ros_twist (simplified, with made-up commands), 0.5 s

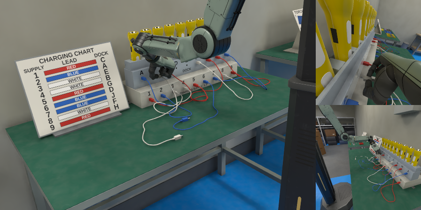R 644 -214 116, 40 -13 -91, -32 -95 0, 0, tips 21 41 128, 25 67 132, 8 54 75, -14 52 67. Base. Camera -315 828 599, 63 -67 -40, -75 -66 -7

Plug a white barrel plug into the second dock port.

twist: {linear: {x: 0.001, y: 0.000, z: 0.001}, angular: {x: 0.00, y: 0.00, z: 0.00}}
gripper: {position: 0.000}
thumb: {thumb_x: -0.003, thumb_y: -0.020, thumb_z: 0.014}
index: {index_x: -0.004, index_y: 0.018, index_z: 0.014}
middle: {middle_x: 0.000, middle_y: 0.002, middle_z: 0.000}
ring: {ring_x: 0.000, ring_y: 0.003, ring_z: 0.001}
cmd_vel: {linear: {x: 0.000, y: 0.000}, angular: {z: 0.000}}
